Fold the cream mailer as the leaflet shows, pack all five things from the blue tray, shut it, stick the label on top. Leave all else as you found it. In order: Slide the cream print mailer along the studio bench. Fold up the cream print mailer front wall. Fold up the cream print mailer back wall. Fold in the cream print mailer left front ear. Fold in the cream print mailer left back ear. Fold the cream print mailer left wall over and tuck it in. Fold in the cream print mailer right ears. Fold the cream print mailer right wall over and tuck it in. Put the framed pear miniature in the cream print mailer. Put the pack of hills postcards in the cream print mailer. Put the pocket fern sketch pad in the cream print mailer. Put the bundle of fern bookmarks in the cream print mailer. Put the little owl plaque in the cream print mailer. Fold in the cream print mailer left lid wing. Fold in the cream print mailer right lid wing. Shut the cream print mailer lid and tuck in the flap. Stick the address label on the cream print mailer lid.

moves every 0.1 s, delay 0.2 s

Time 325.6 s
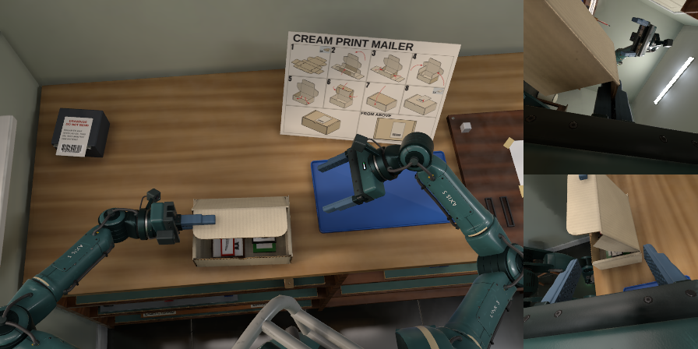C567 R532760353424564488493510599088e621755311 L473766341600500507498403523003e387737275

Le500498500
R500499500e497502501 L500500500500500500500
Re498502501
hold
L493499499
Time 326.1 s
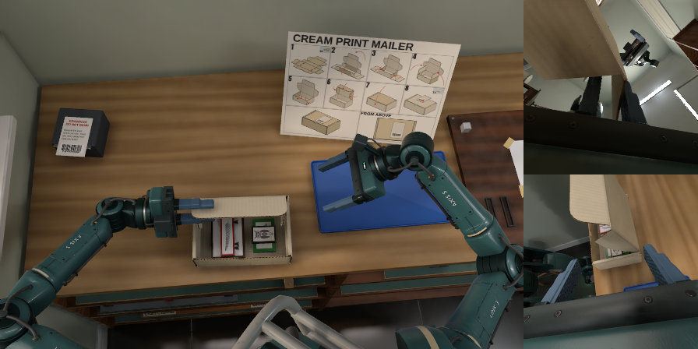C567 R532760353424564488493510599088e621756311 L473763344600500508497412547027e388734278

L478499498
L466500498e495495490
L463500498
L467508505502500501497
L474524519506501504500
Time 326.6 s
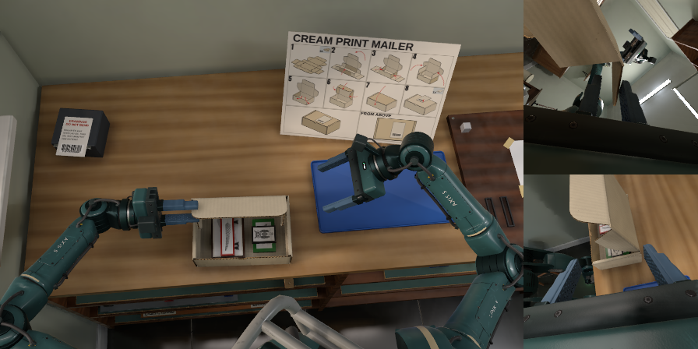C567 R532760353424564488493510599088e621756311 L462763344600500508497412547027e387734275

L481537530510501506500
L487543534513501508497
L491546532515502510500
L495548530516504512497
L500548528516506512500
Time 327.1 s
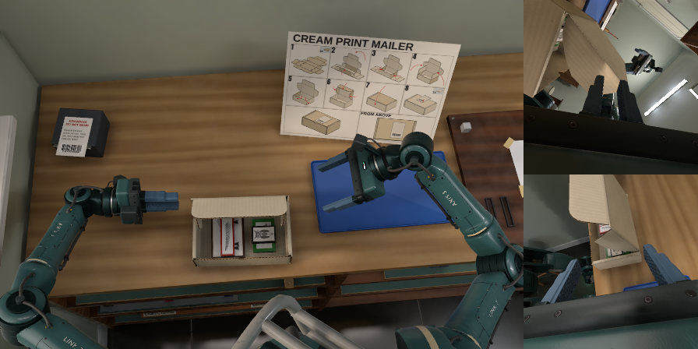C567 R532760353424564488493510599088e621756311 L450779356599510507507405531021e392739284

L503547524517508513497
L505542519516509512500
L504525511509505507497
hold
L500501501501500501497
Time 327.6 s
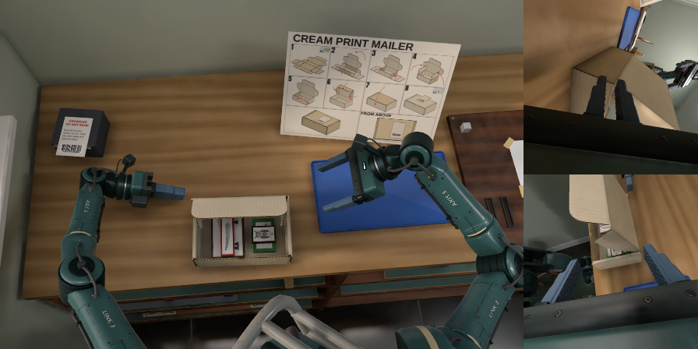C567 R532760353424564488493510599088e621756311 L450803368595530500530405501011e411752302

hold
L501500501500500500497
hold
R496500500500499498503 L504501500500501500500
R480500502498497490500 L517507501500504502500
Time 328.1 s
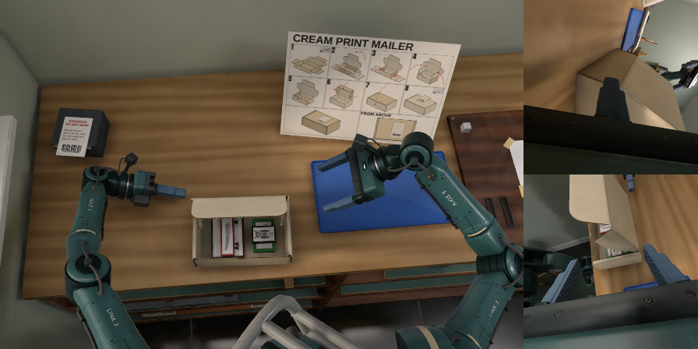C567 R532760353424564488493510599088e621756311 L450804369595531500531405500000e413753304

R465499504496497482500 L530512503500507503500
R459498505496497478500 L536511503500506502500e522502513
R459498504497496477500 L538507500500503501500
R460497504497496478500 L538504497
R460497504497496478500 L534502495
